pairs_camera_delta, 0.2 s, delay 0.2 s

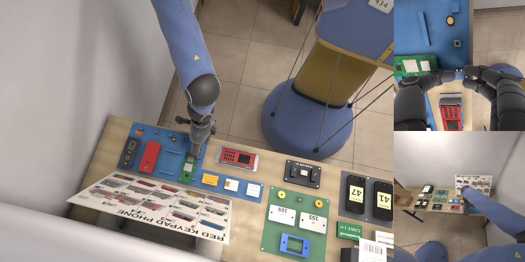R 17 40 1064, 3 40 92, 36 -86 36, 14, tips 0 -19 159, 15 18 160, -15 17 160. Base. Camera 1012, -3 -38 -92

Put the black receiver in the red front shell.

position x=+0 y=+1 z=+1 grip=-2 thumb thumb_x=+0 thumb_y=+3 thumb_z=+0 index index_x=+0 index_y=-2 index_z=+0 middle middle_x=+0 middle_y=-2 middle_z=+0 | base forward=+0 left=+0 turn_left=+0.0
